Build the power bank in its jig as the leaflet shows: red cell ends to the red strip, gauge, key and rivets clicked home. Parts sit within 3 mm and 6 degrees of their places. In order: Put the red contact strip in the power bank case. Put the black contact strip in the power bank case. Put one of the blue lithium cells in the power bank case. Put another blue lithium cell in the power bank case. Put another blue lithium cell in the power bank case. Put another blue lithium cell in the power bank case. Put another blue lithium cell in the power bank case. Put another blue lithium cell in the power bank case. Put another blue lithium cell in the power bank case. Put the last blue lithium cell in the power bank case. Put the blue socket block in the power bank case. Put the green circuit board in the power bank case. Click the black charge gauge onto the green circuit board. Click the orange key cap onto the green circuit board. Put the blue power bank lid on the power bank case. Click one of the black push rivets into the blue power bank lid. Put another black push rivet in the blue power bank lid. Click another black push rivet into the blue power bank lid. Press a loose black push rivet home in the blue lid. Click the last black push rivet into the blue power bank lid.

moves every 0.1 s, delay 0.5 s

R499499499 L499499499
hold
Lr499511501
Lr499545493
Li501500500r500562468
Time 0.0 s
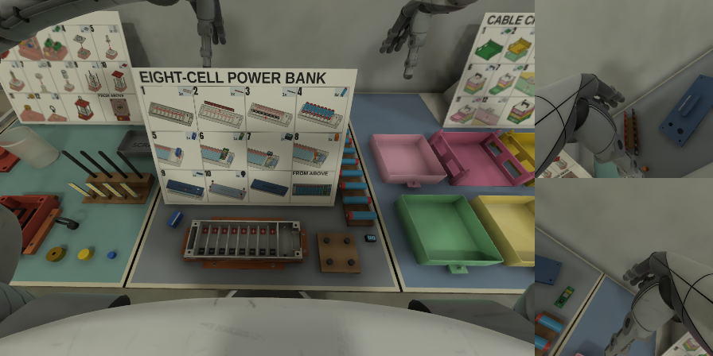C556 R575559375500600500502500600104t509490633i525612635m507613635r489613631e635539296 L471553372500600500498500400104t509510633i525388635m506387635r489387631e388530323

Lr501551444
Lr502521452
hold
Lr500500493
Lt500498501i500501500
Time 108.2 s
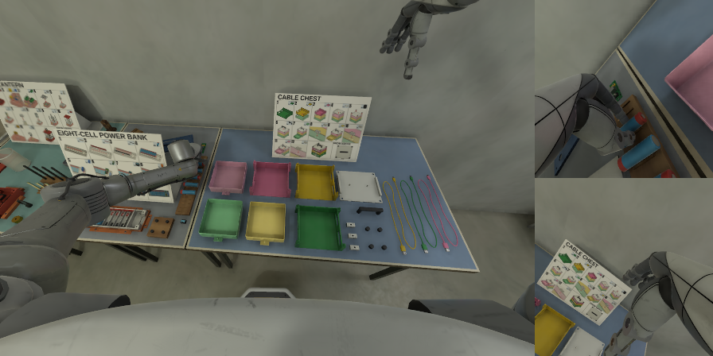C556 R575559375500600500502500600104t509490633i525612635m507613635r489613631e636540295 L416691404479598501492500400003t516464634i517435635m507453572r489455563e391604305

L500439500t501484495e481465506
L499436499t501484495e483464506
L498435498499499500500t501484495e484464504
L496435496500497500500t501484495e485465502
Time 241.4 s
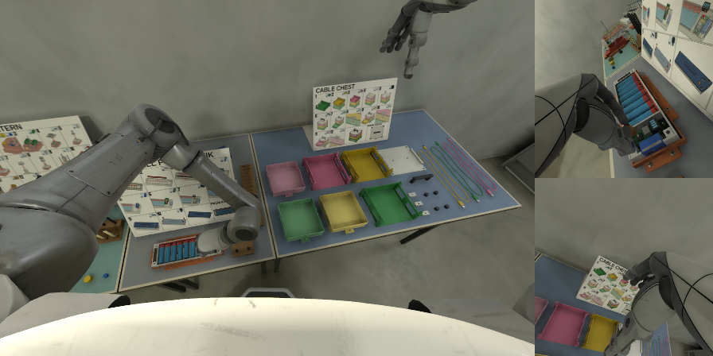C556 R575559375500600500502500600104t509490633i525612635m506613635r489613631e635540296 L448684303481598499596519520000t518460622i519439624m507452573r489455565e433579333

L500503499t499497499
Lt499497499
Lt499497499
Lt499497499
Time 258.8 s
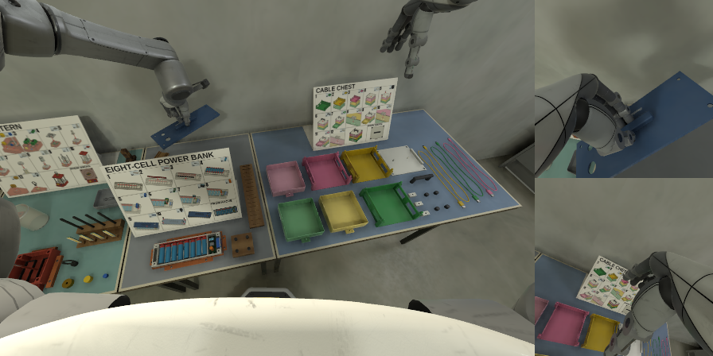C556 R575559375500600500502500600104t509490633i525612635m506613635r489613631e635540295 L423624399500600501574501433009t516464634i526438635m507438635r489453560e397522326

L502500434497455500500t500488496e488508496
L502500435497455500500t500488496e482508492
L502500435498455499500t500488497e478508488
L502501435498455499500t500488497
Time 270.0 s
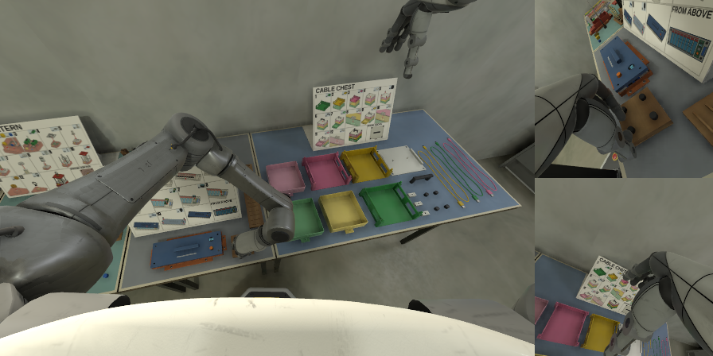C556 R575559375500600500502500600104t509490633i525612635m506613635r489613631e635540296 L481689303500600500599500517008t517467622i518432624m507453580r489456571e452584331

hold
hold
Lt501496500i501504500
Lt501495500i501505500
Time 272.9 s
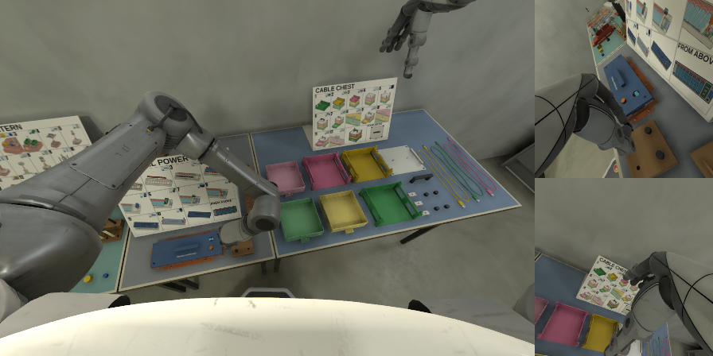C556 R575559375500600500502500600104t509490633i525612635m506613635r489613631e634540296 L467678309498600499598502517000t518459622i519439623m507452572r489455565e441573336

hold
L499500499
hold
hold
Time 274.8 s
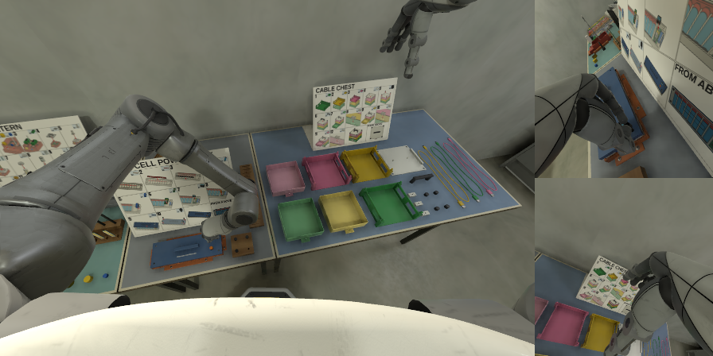C556 R575559375500600500502500600104t509490633i525612635m506613635r489613631e635540295 L452686316492600500598507517000t518459622i519439623m507452572r489455565e431575335

L500509499t500496499
L499510499t500496499
L499511499t500496499i500504499
Lt500496499
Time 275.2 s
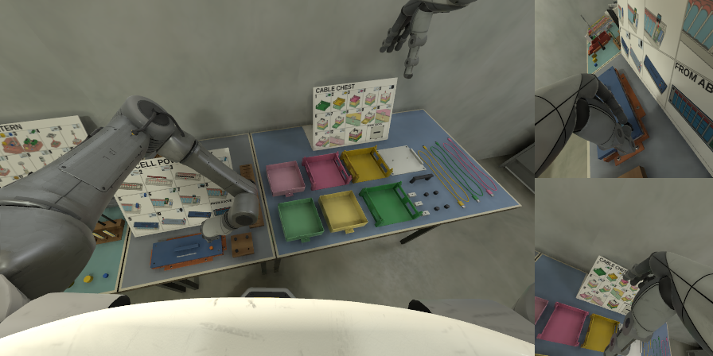C556 R575559375500600500502500600104t509490633i525612635m506613635r489613631e635540296 L451687316492600500598507517000t518459622i519439623m507452573r489455565e431575335

Lm500500501r500500501
hold
Lt500495500
Lt500495500m500500501
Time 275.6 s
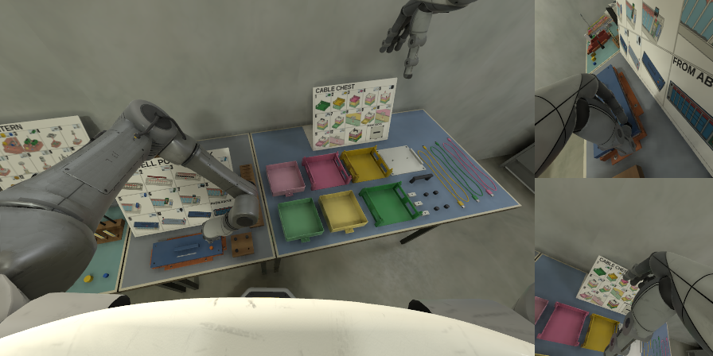C555 R575559375500600500502500600104t509490633i525612635m506613635r489613631e635540296 L451689316492600500598508517000t518460621i520439622m507452572r489455564e431577334

hold
L500505499t500497500i500502500
L500500499t500499500i500501500m500500499
L500497499t500501500i500499500
Lt500502500
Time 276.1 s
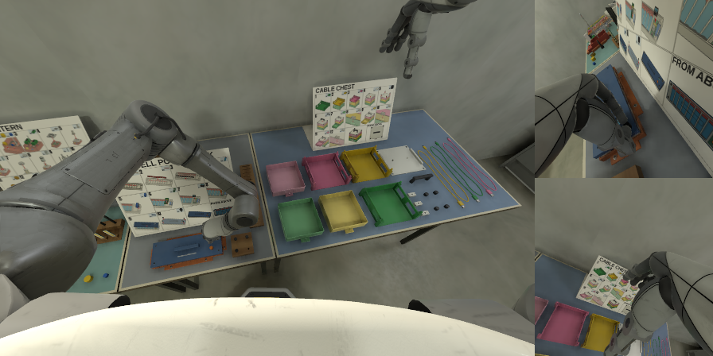C555 R575559375500600500502500600104t509490633i525612635m506613635r489613631e635540296 L451689316492600501598508517000t518460621i519439622m507453573r489455565e431577334

Li500499500
L499499498t499504500i499497500m500500502r500500501
L499499498i499496501r500501504
Lt499504501i499496502m500500502r500501505
Lm500500502r500501504
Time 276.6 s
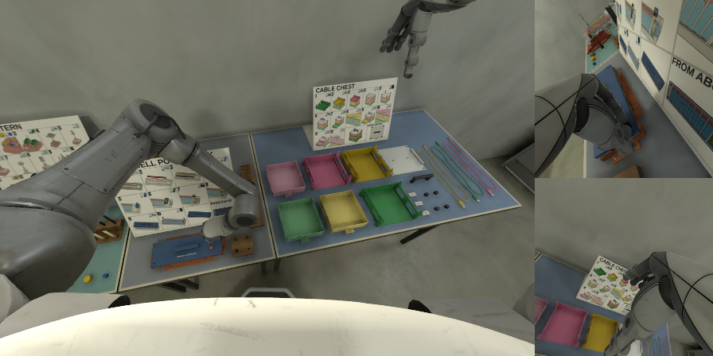C556 R575559375500600500502500600104t509490633i525612635m506613635r489613631e635540296 L452689316493600500598507517000t518460621i519438622m507453572r489455565e431577334

L499496500i500498501m500500502
L499489499i500499500m500500502r500500501
L504482499500496500500m500500502r500500501
L512477498500489499500m500500502
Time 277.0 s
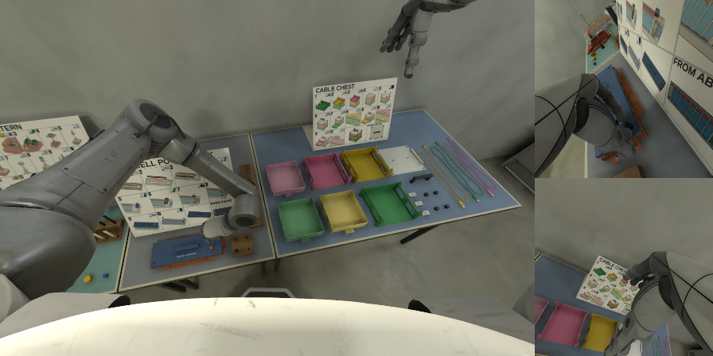C556 R575559375500600500502500600104t509490633i525612635m506613635r489613631e635540296 L452689316493600500598507517004t517464621i519435622m507453574r489456566e431577334

L524479498500479498500m500500502
L538487497501468497500m500500502
L546496496501461496500m500500502
L546503496501462496500
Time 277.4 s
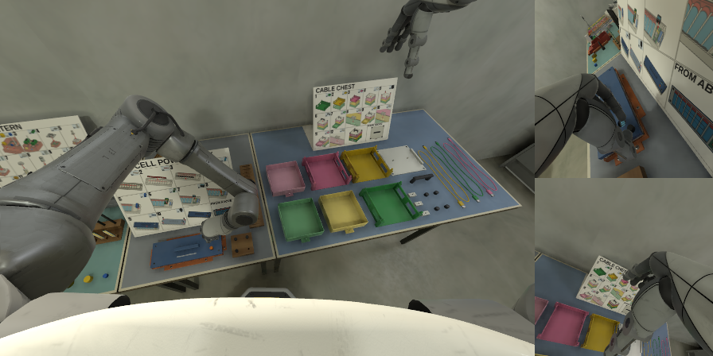C556 R575559375500600500502500600104t509490633i525612635m506613635r489613631e635540295 L452685315493600500598507518007t517466622i518432624m507453576r489456571e431575335

L537509496501469497500
L523513497501480498500
L511512498501489498500
L504506498
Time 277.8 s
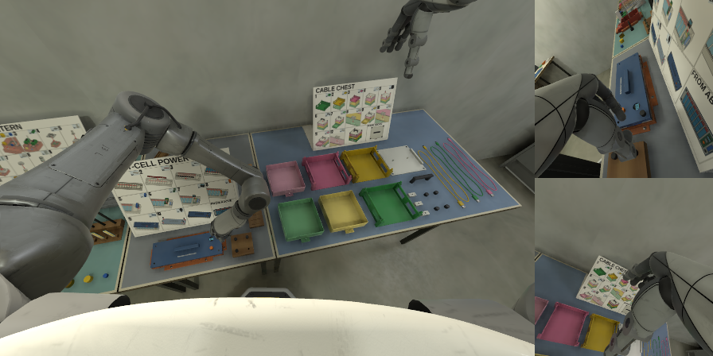C556 R575559375500600500502500600104t509490633i525612635m506613635r489613631e635540296 L465678315496600499585504553007t517466622i518432624m507453579r489456571e430573335

hold
hold
L500507499
L500513499501500499500
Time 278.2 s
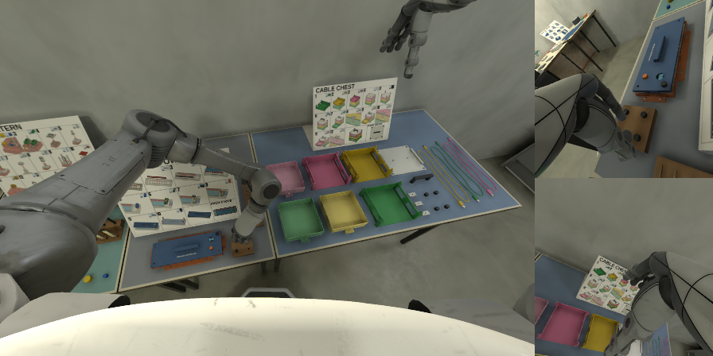C556 R575559375500600500502500600104t509490633i525612635m506613635r489613631e635540295 L478681314498600499560502580007t517466622i518432624m507453580r489456571e431582332

L500515499
L499514500
L499512499
L499508499
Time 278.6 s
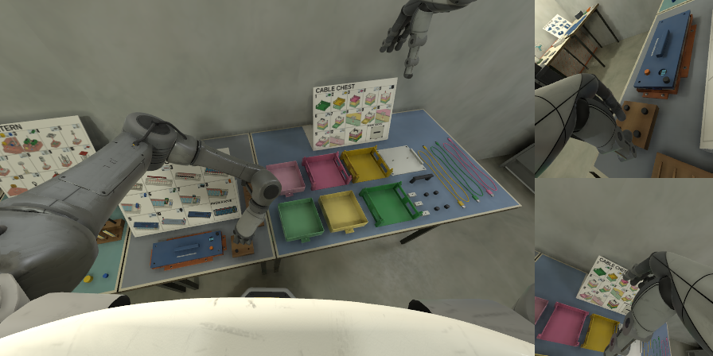C556 R575559375500600500502500600104t509490633i525612635m506613635r489613631e635540296 L480683314500600500557500582007t517466622i518432624m507453580r489456571e431583332

L499504499
hold
hold
hold
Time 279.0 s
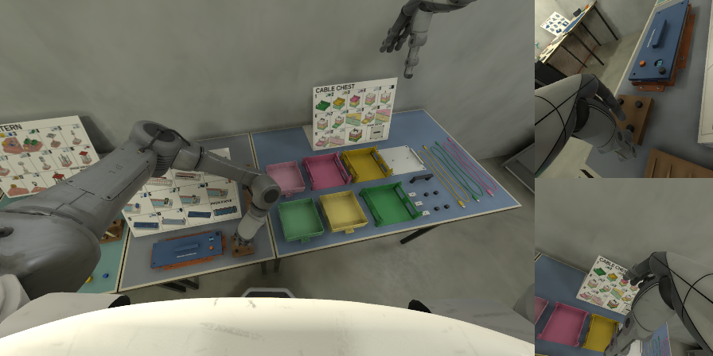C556 R575559375500600500502500600104t509490633i525612635m506613635r489613631e635540295 L480689314500600500556500583007t517466622i518432624m507453580r489456571e432587330

L499499499t500497500i500504500
Lt501495500i501505500
Li501505500
L499499499t501495500i501505500
Lt501495500i500505500
Lt500499500i500501499
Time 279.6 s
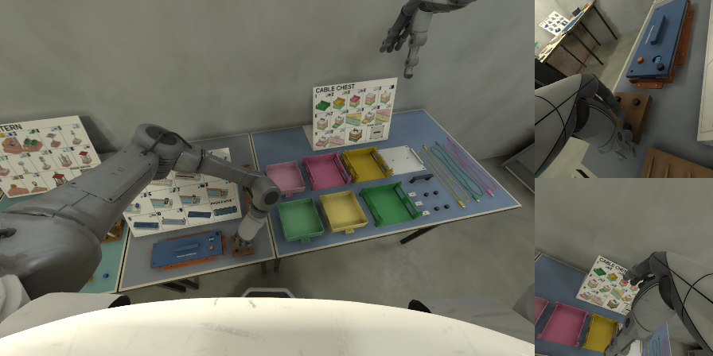C556 R575559375500600500502500600104t509490633i525612635m506613635r489613631e635540296 L480692314500600500557499582007t517466622i518432624m507453580r489456571e433589329

Lt500497498i500504497m500500499r500500499
Lm500500496r500500497
Lt500496499
Lt500496499m500500497r500500497
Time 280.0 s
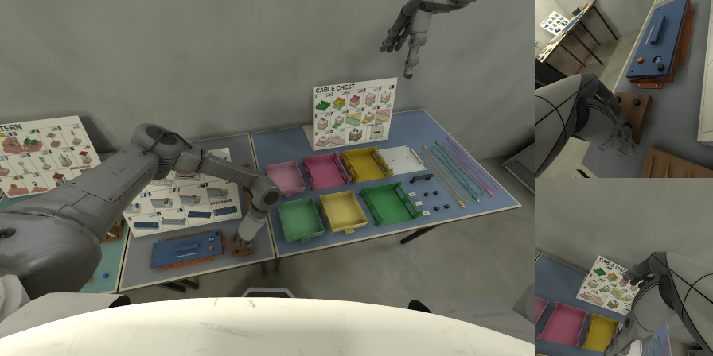C556 R575559375500600500502500600104t509490633i525612635m506613635r489613631e635540296 L480692313500600500557499582000t518461623i519438624m507453580r489456571e433589329

Lt500496499m500500497r500500497
Lt500496499m500500497r500500497
Lt500496499m500500497r500499497
hold
hold
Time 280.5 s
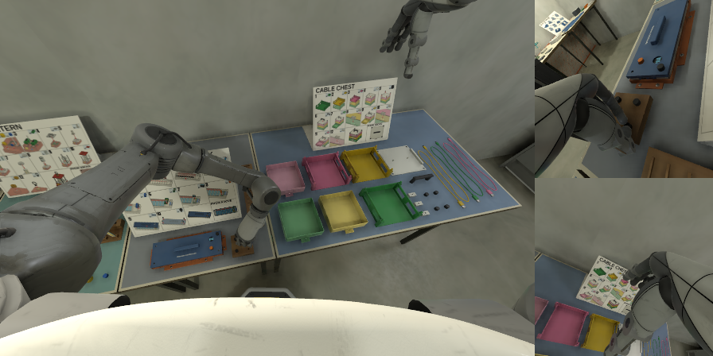C556 R575559375500600500502500600104t509490633i525612635m506613635r489613631e635540296 L480692314500600500557499582000t518460622i519440623m507453576r489456569e433589329

L499493499
L499487499e500490505
L499484499
L499483498
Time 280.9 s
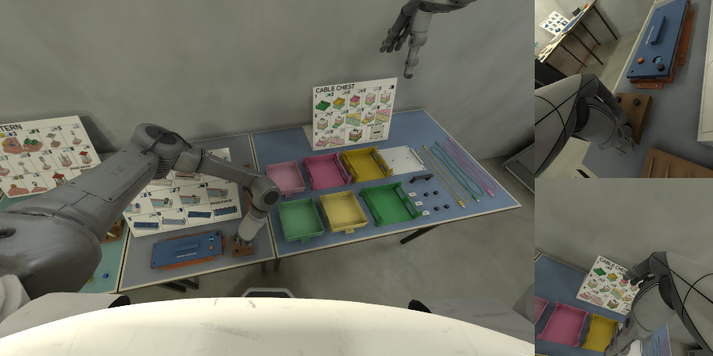C556 R575559375500600500502500600104t509490633i525612635m506613635r489613631e635540296 L480691314500600500557499582000t518460622i519439623m507453573r489456565e433589330

L494480496
L486480493499500500500
L472484486498500501500
L458490479497500502500
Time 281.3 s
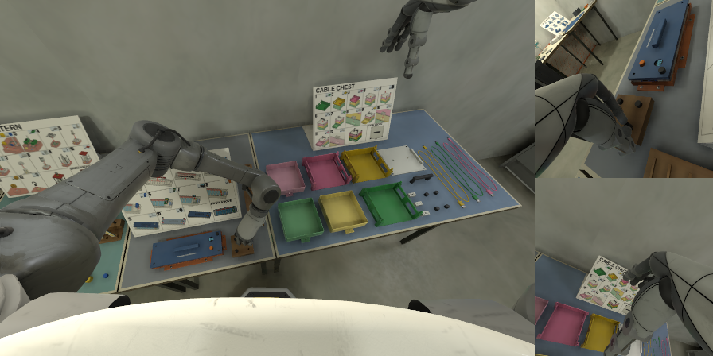C556 R575559375500600500502500600104t509490633i525612635m506613635r489613631e635540296 L480689314500600501557499582000t518460622i519439623m507453572r489455564e432586331

L454497476496500502500
L458503478496500502500
L470509484497500502500
L483512491
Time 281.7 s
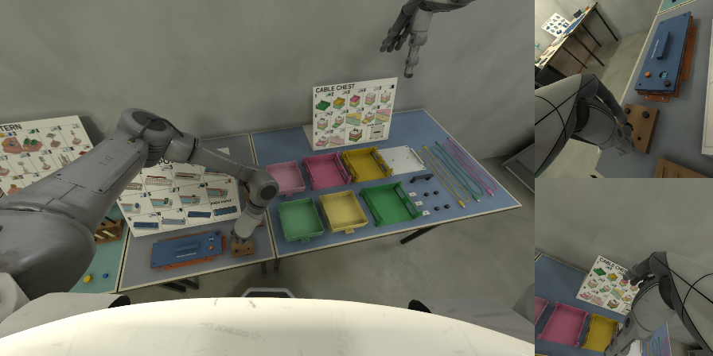C556 R575559375500600500502500600104t509490633i525612635m506613635r489613631e635540296 L477681312500600501557499582000t518460622i519439623m507453572r489455564e428580332

L492508496
L497502498500500501500
hold
hold
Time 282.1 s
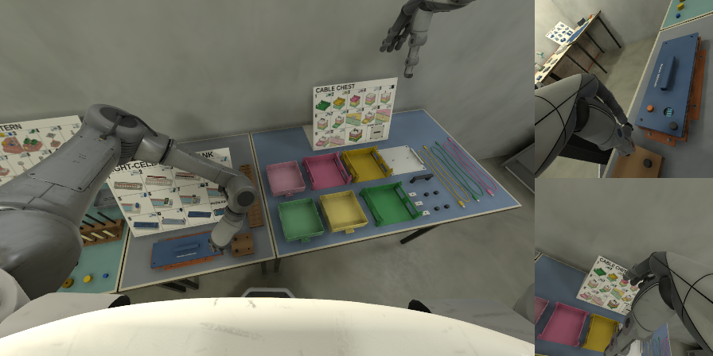C556 R575559375500600500502500600104t509490633i525612635m506613635r489613631e635540296 L460679303498600496557504582000t518460622i519439623m507453572r489455564e414577331

L500504499502500498500t499496498i500503499r500499500
L501509499503500497500t499496498
L500508499502500498500t499496498
L499506499501500499500t499498499i500502499
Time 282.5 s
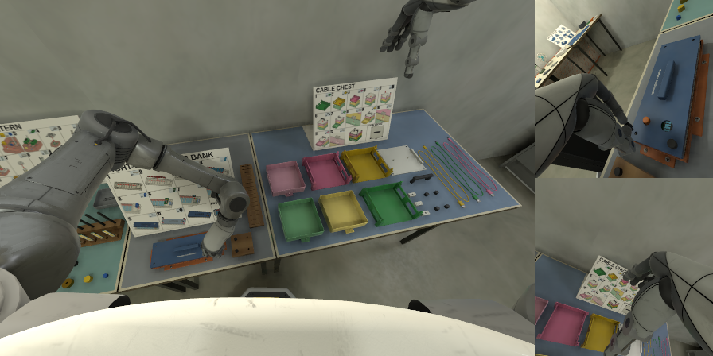C556 R575559375500600500502500600104t509490633i525612635m506613635r489613631e635540295 L455682301497600495557506582000t518460622i519439623m507453572r489455564e411579329

Lt499498499m499500501r500501501
Lt499498500
Lt499498500m500500501
Lt499498500
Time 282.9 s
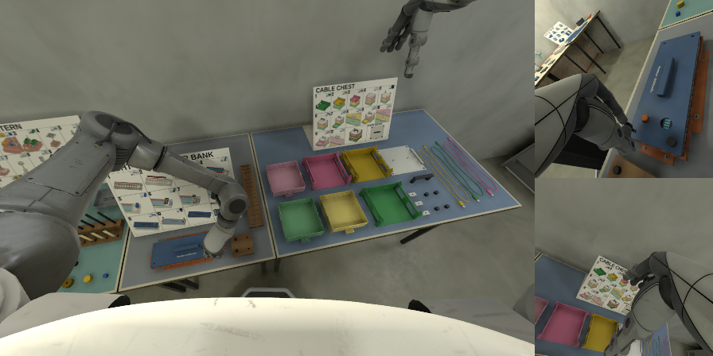C556 R575559375500600500502500600104t509490633i525612635m506613635r489613631e635540296 L455684301499600497557503582000t518459622i519439623m507453572r489455564e411580329

L499501500t499497499i501504499
L499504500t499496499i501505499
L499507500t499496499
L499509500t499496499
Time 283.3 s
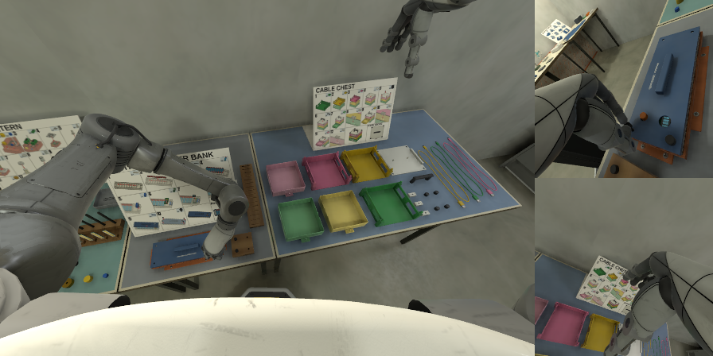C555 R575559375500600500502500600104t509490633i525612635m506613635r489613631e635540296 L455686301499600498557502582000t518459622i519439623m507453573r489455565e411581328

L499511501t499496499
L500510501t500497499i501505498
L499512501
L499512501
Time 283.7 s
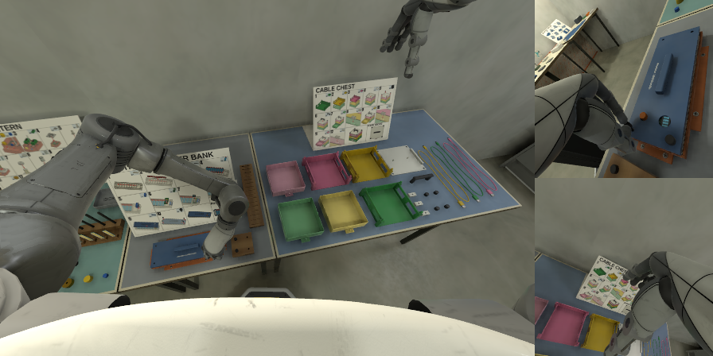C555 R575559375500600500502500600104t509490633i525612635m506613635r489613631e635540296 L455686301499600498557502582000t518459622i519438623m507453573r489456565e411581328

hold
hold
hold
hold
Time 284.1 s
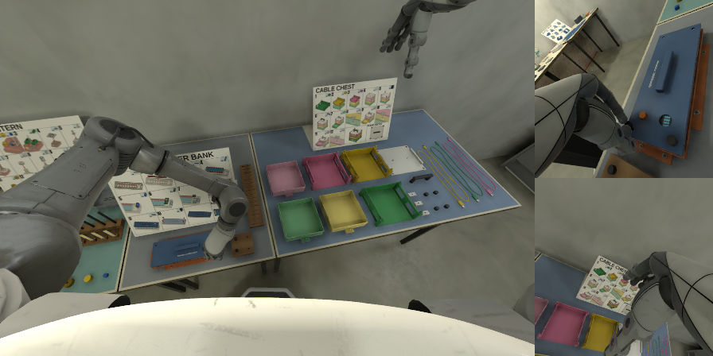C555 R575559375500600500502500600104t509490633i525612635m506613635r489613631e635540296 L455688301499600498557503582000t518459621i519438622m507453573r489456565e412583329

L500502503t500497499i500503501
L500498503t500499500i500501501
L500498502t500500499i500500499
Lt500501500
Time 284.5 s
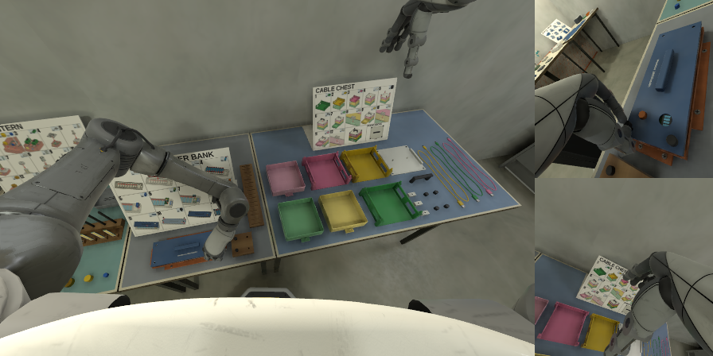C555 R575559375500600500502500600104t509490633i525612635m506613635r489613631e635540297 L455689301499600497557503582000t518460621i520439620m507453573r489456565e412584329

L499500499i500500499
Lt500502500i500499500
Lt500503500i500498500
hold
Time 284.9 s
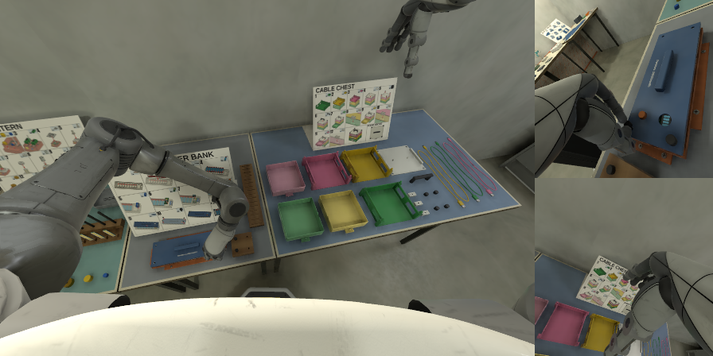C555 R575559375500600500502500600104t509490633i525612635m506613635r489613631e635540296 L455688301499600498557502582000t518460622i520439621m507453573r489456565e412583328

Lt500503500i500498501m500500502r500500502
L500498499t499503500i499498502m500500504r500501504
L500492499i499497503m500500505r500501505
L501484499m500500504
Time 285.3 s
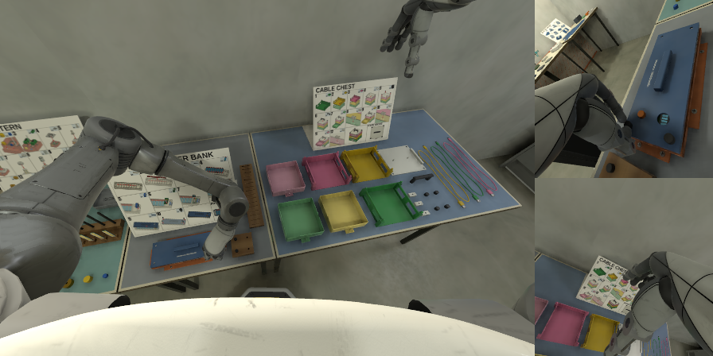C556 R575559375500600500502500600104t509490633i525612635m506613635r489613631e635539295 L455688301499600498557502582000t518461622i520438620m507453573r489456565e411583328

L507478499i499498501r500500502
L516477499501500500500m500500502
L529487499r500500501
L537499499501500500500
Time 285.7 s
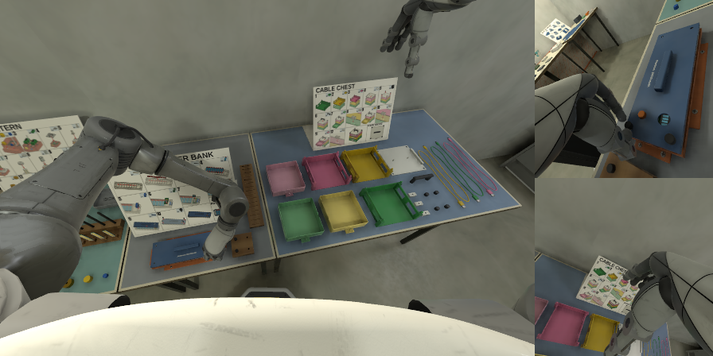C556 R575559375500600500502500600104t509490633i525612635m506613635r489613631e635540295 L455688301499600498557502582005t517465622i519435621m507453575r489456567e411583328

L529509499
L515513498501501499500
L504509498
hold
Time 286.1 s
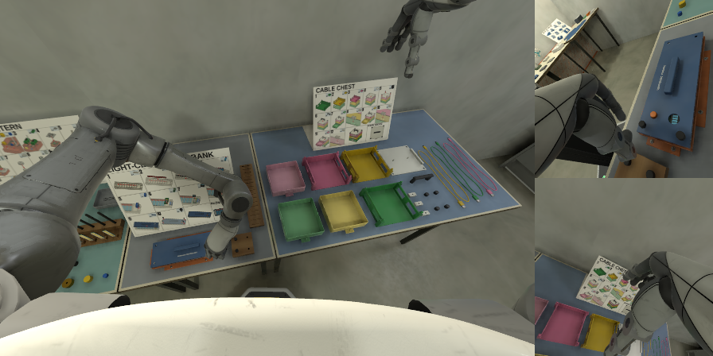C556 R575559375500600500502500600104t509490633i525612635m506613635r489613631e635540296 L459679301500600499557501582007t517466622i518432623m507453579r489457571e413578330

hold
hold
L500506500
L500513500
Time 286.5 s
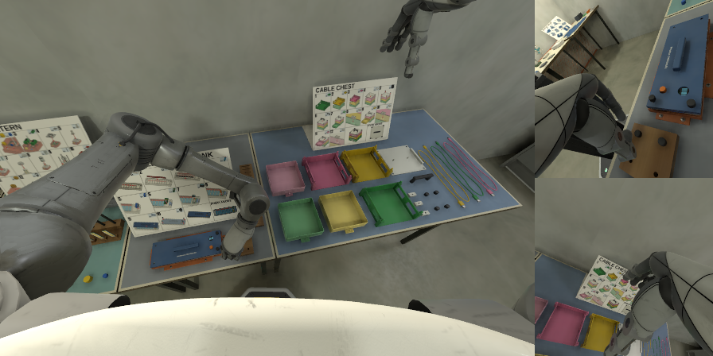C556 R575559375500600500502500600104t509490633i525612635m506613635r489613631e634540295 L471682301500600500557501582007t517466622i518432623m507453580r489457571e422582331

L499516499
L498514499
L498511499
L499508499
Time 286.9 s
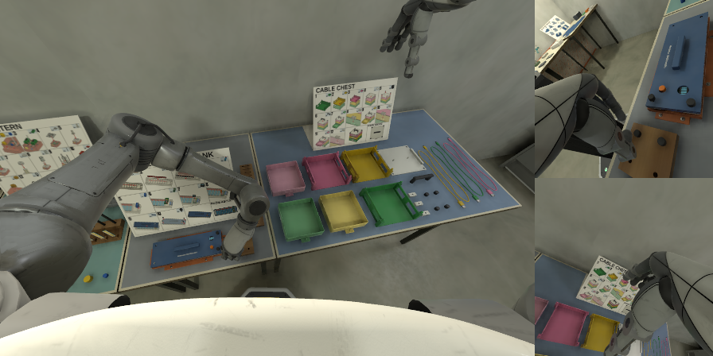C556 R575559375500600500502500600104t509490633i525612635m506613635r489613631e635540296 L471683301500600500557500582007t517466622i518432623m507453580r489457571e423583331

L500504499
hold
L499500499
hold
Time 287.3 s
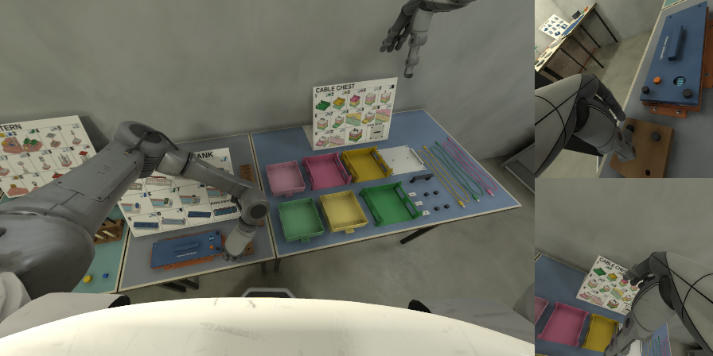C556 R575559375500600500502500600104t509490633i525612635m506613635r489613631e635540296 L471690301500600500557500582007t517466622i518432623m507453580r489457571e424587329

Lt500499500i500501500
Lt501496500i501505500
hold
Lt501496500i501505500
Lt500496500i500505500
Li500505500
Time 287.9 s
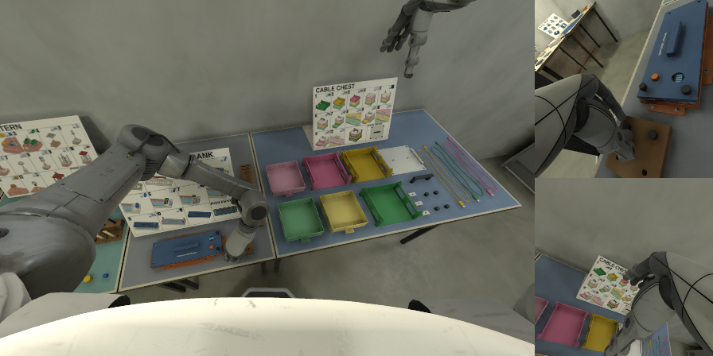C556 R575559375500600500502500600104t509490633i525612635m506613635r489613631e635540296 L471691301500600500557500582007t517466622i518432623m507453580r489457571e425589329

Lt500501500i500501499
Lt500497499i501503498m500500498r500500499
Lm500500496r500500497
Lt500496499
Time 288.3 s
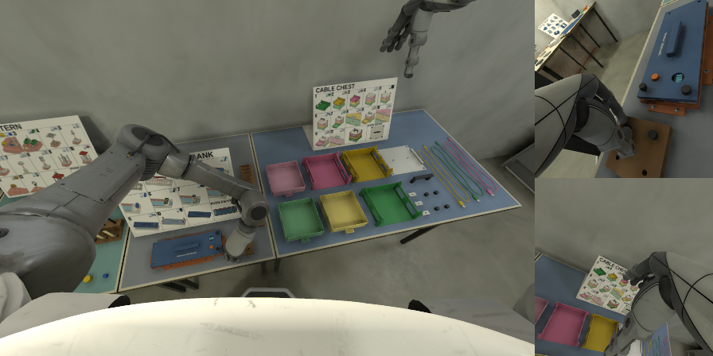C556 R575559375500600500502500600104t509490633i525612635m506613635r489613631e635540296 L471691301500600500557500582001t518462622i519437624m507453580r489457571e425589329

Lm500500497r500500497
Lm500500497r500500497
Lm500500497r500500497
L499499499m500500497r500499498
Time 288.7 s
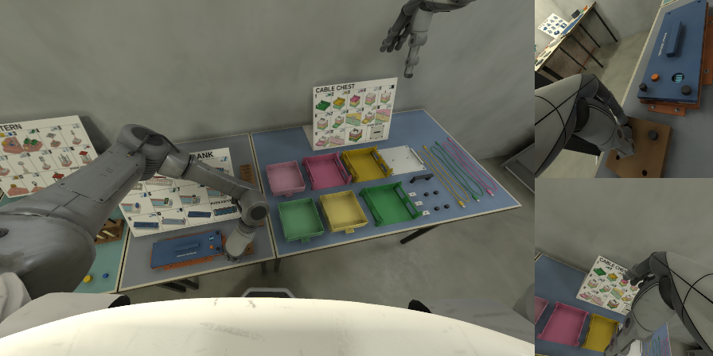C556 R575559375500600500502500600104t509490633i525612635m506613635r489613631e635540296 L471691301500600500557500582000t518461622i519439623m507453580r489457571e425589329

L499493499
L499487499t500497499m500499499r500499498
L500483499e500487505
L497482500
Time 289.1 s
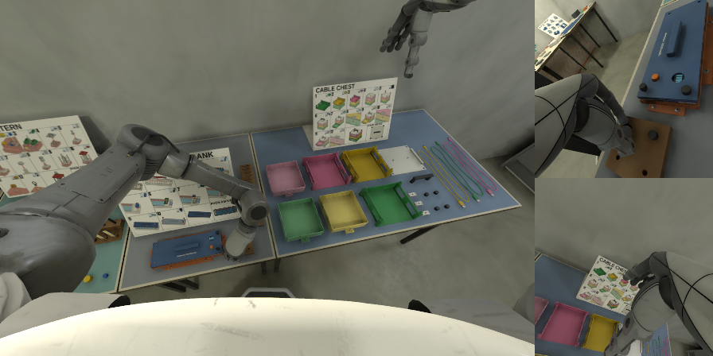C556 R575559375500600500502500600104t509490633i525612635m506613635r489613631e635540296 L471691301500600500557500582000t518460622i520440623m507453574r489456566e425589329

L488482500500501500500
L475483500499503501500
L458485502499505501500
L445490503499507501500
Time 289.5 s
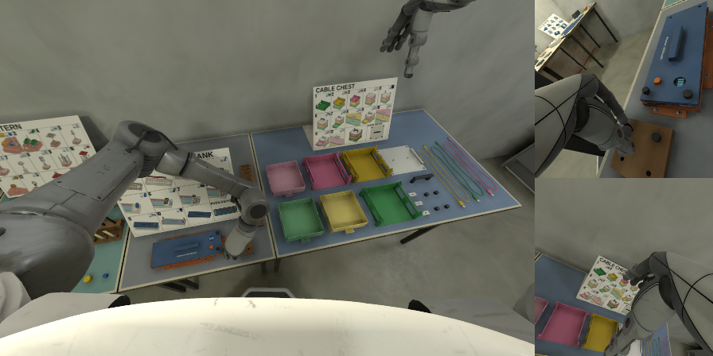C556 R575559375500600500502500600104t509490633i525612635m506613635r489613631e635540296 L471688301500600500557500582000t518460622i520440623m507452572r489455564e424587329

L439494502498508501500
L437496502498509502500
L436498503499509502500
L438499503499508502500
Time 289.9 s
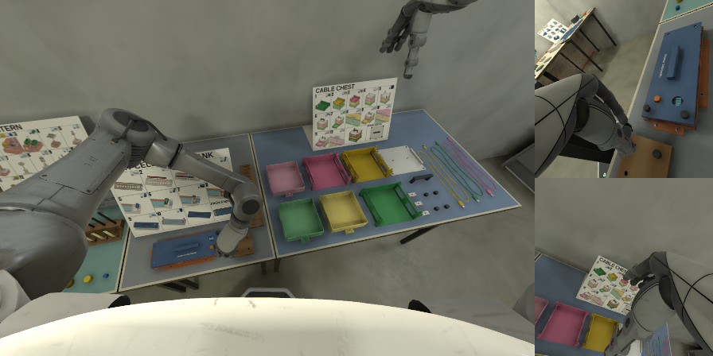C556 R575559375500600500502500600104t509490633i525612635m506613635r489613631e635540295 L464681302500600500560500580000t518460622i520440623m507452572r489455563e419580331

L439501502499508502500e470484487
L440502502499508502500e473484487
L443504502499508502500e476487487
L449505502499507502500
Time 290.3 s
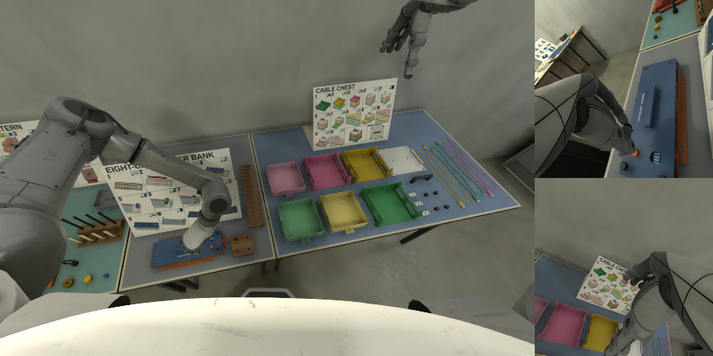C556 R575559375500600500502500600104t509490633i525612635m506613635r489613631e635540295 L438678303498600498569503572000t518460622i520439623m507452572r489455563e402571328

L462508502500505502500
L476509501500503501500e490505491
L489506500e494506494
L497501499
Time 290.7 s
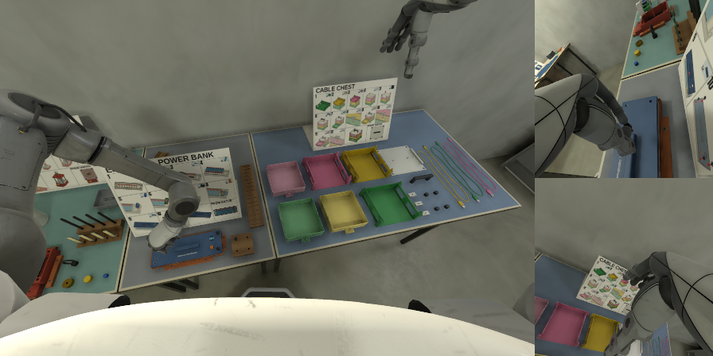C556 R575559375500600500502500600104t509490633i525612635m506613635r489613631e635540295 L414679305497600497577505564000t518460622i520439623m507452572r489455563e388563322

hold
hold
hold
hold
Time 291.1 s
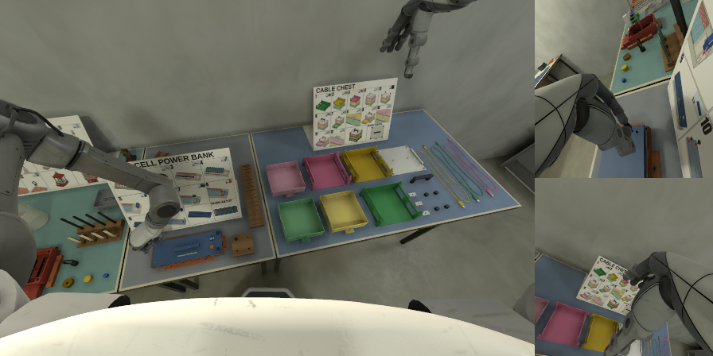C556 R575559375500600500502500600104t509490633i525612635m506613635r489613631e635540296 L398682306495600496581506558000t518460622i520439623m507452572r489455563e380562317

hold
L501500499
hold
hold
L500499499
